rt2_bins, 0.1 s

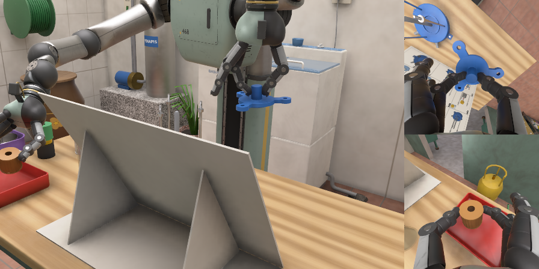R 770 116 91, 58 57 -58, 75 -65 12, 38, tips 0 -29 144, 23 78 145, 0 26 146, -23 78 145. L 397 493 259, -1 0 -100, -68 73 1, 15, tips 0 18 144, 23 -77 145, 0 -15 146, -23 -81 144. Camera 969 977 438, -62 -70 -35, -75 66 2

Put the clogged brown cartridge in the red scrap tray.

0 127 128 120 128 128 128 208 128 128 128 128 128 128 128 128 128 128 128 128 128 128 128 128 128 128 254 128 128 128 128 128 128 128 128 128 128 128 128
